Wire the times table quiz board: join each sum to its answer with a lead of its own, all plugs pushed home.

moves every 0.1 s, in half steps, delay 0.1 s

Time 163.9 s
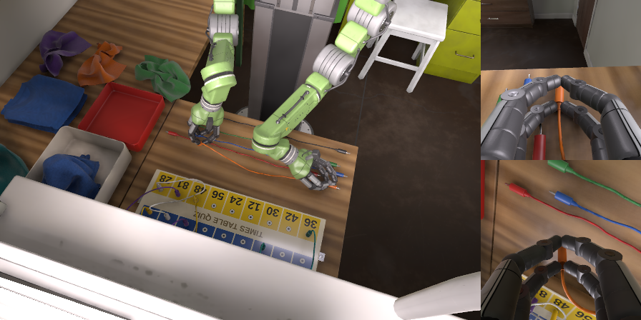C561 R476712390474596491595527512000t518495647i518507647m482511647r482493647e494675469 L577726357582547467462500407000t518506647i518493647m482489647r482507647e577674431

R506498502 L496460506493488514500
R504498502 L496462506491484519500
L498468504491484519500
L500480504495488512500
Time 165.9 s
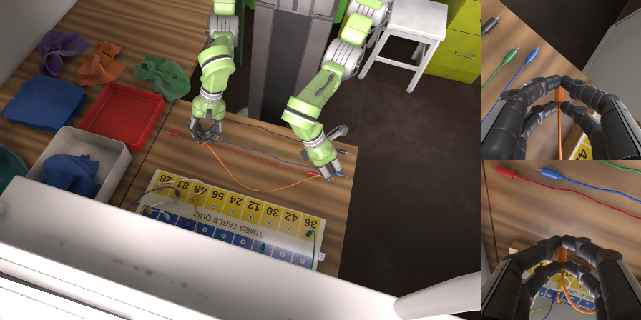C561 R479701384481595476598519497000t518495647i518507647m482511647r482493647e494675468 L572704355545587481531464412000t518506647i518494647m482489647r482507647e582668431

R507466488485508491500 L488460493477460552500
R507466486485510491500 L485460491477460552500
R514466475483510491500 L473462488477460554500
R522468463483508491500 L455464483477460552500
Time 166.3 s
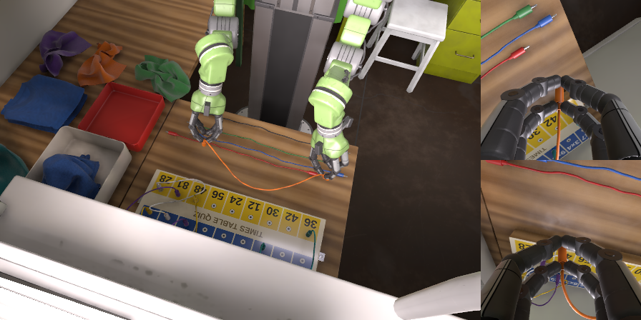C561 R481695381486593467599511489000t518495647i518507647m482511647r482493647e494676467 L568696353517595473567469433000t518506647i518494647m482489647r482507647e584671432

R535472444485508491500 L432468476477462550500e498514494
R543474425486508493500 L412472469479464547500
R548478409488508493500 L397480456481470541500
R546484403490506493500 L394492442484476533500
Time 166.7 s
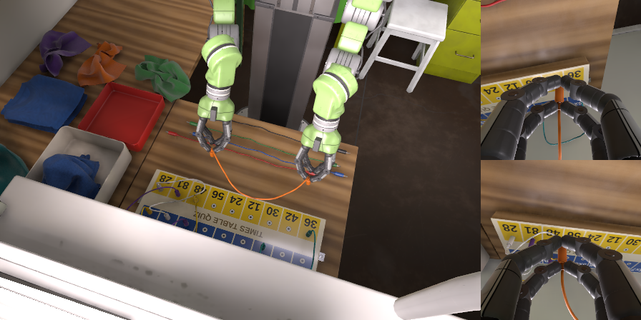C561 R489689367488590459598504482000t518495647i518507647m482511647r482493647e494676458 L552689346494591460590488458000t518506647i518494647m482489647r482507647e583676430

R534494406492504495500 L404512436488482525500
R523504420494502498500 L422530437491488517500
R512510441494500498500 L445544447495494510500
R506514462 L466554462
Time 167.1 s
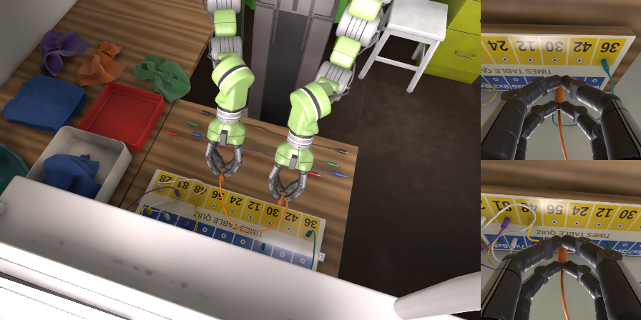C561 R495688350490589456598501479000t518495647i518507647m482511647r482493647e497674443 L535692334486587453595499469000t518506647i518494647m482489647r482507647e576679420

R499516480 L485558479
R498516492 L494556492
R498512498 L500544498
R500506500 L500528500
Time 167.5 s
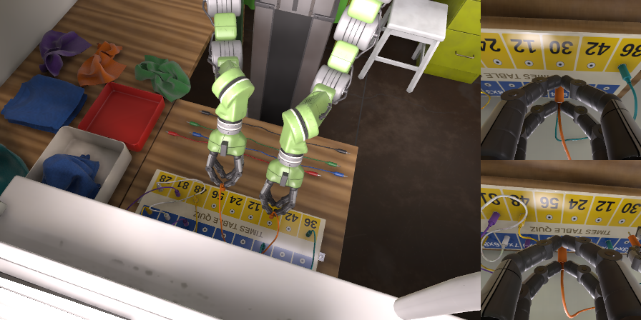C561 R496692344490588454598500479000t518495647i518507647m482511647r482493647e497675439 L531705328485586452595500470000t518506647i518494647m482489647r482507647e575682419

R500502502 L500512500
R500500502
L500500502
hold
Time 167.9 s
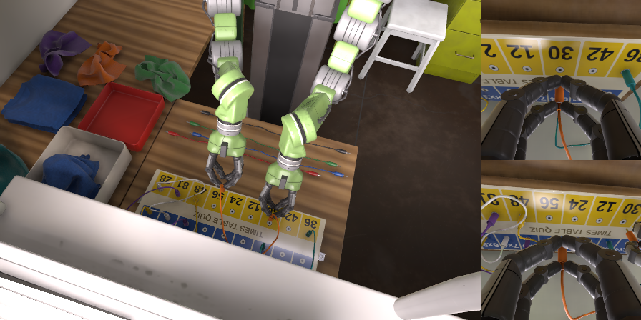C561 R495693344490588454598500480000t518495647i518507647m482511647r482493647e497675440 L530707328484586451595500470000t518506647i518494647m482489647r482507647e576683420

hold
hold
hold
hold
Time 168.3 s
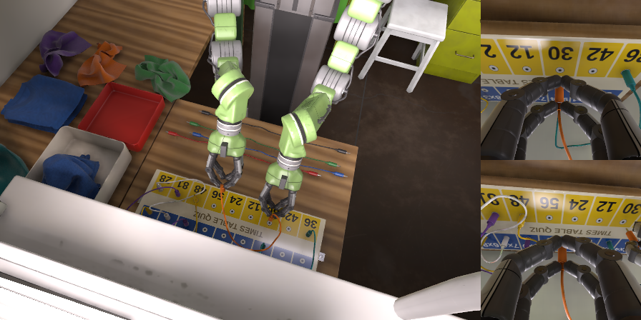C561 R495693344490588454598500480000t518495647i518507647m482511647r482493647e497675440 L531707328484586451595500470000t518506647i518494647m482489647r482507647e576683420

L500504502
L500510502
L500516502
L500518502
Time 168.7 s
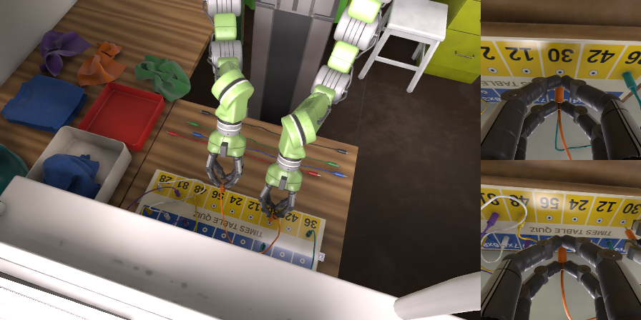C561 R495693344490588454598500480000t518495647i518507647m482511647r482493647e497675440 L530709328484586451595500470000t518506647i518494647m482489647r482507647e576684420

L502518502
L502516502
L500514502
L500510502
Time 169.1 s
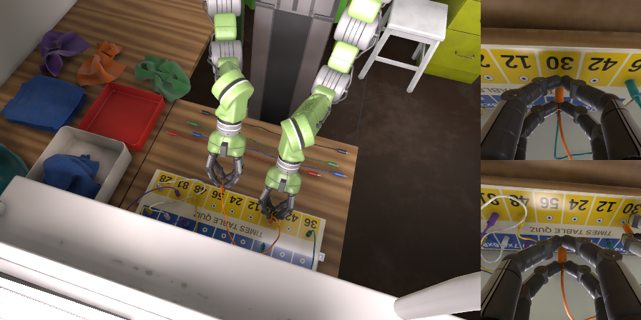C561 R495693344490588454598500480000t518495647i518507647m482511647r482493647e497675440 L531713328485586451595500470000t518506647i518494647m482489647r482507647e576684421

hold
hold
L500502502
hold
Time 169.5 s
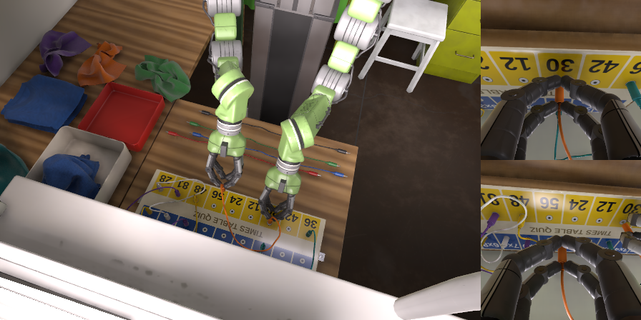C561 R495693344490588454598500480000t518495647i518507647m482511647r482493647e497675440 L531713328484586451595500470000t518506647i518494647m482489647r482507647e577685422

hold
L500508502
L500514504
L502522506
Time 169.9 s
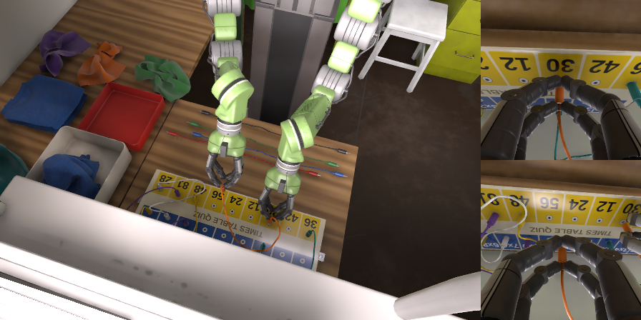C561 R495693344490588454598500480000t518495647i518507647m482511647r482493647e497675440 L530713328484586451595500470000t518506647i518494647m482489647r482507647e577685422

L502530506
L502534506m500507498
R500500500 L502538508
L502532504504502498500
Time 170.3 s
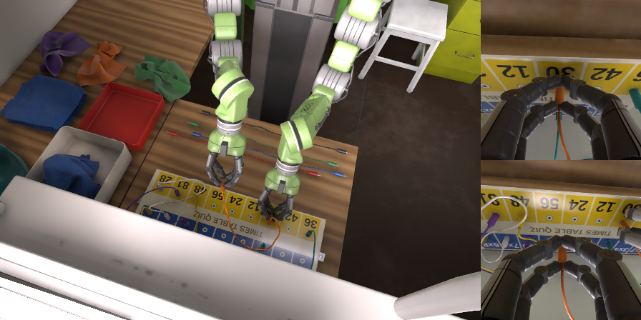C561 R495692344490588454598500480000t518495647i518507647m482511647r482493647e497675440 L531716328484585450595500470000t518506647i518494647m482489647r482507646e577686423

L502530506
L502518504
L502506502
L502498500
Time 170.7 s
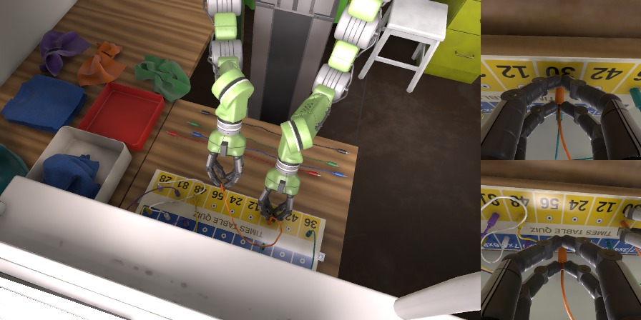C561 R495693344490588454598500480000t518495647i518507647m482511647r482493647e497675439 L531716328484585450595500469000t518506647i518494647m482489647r482507646e578686423

L500490500
L500490502
hold
hold
